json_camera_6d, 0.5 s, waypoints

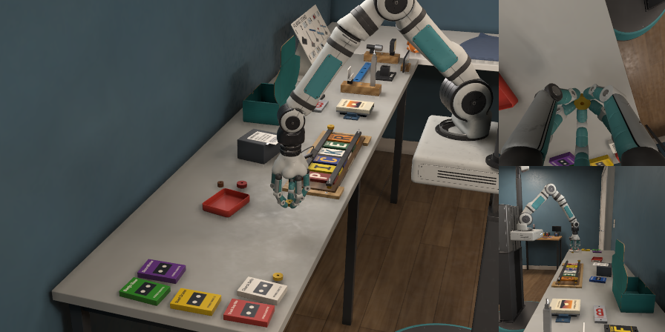R 115 99 2117, 1 91 41, -18 40 -90, 21, tips 0 -18 146, 17 -5 147, 11 16 147, -11 15 147, -16 -5 146. Base. Camera 1078, -1 -91 -42
{"arm": {"position": [0.115, 0.099, 2.117], "rotation": [0.984, 0.066, -0.166, -0.178, 0.404, -0.897], "gripper": 0.021, "thumb": [0.000, -0.018, 0.146], "index": [0.017, -0.005, 0.147], "middle": [0.011, 0.016, 0.147], "ring": [-0.011, 0.015, 0.147], "little": [-0.016, -0.005, 0.146]}, "base": [0.000, 0.000, 0.000]}

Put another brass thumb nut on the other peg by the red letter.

{"arm": {"position": [0.206, 0.035, 2.256], "rotation": [0.907, -0.183, 0.379, 0.421, 0.372, -0.827], "gripper": 0.006, "thumb": [0.000, -0.005, 0.139], "index": [-0.002, 0.001, 0.136], "middle": [0.001, -0.001, 0.136], "ring": [0.001, -0.002, 0.135], "little": [0.000, 0.001, 0.136]}, "base": [0.000, 0.000, 0.000]}
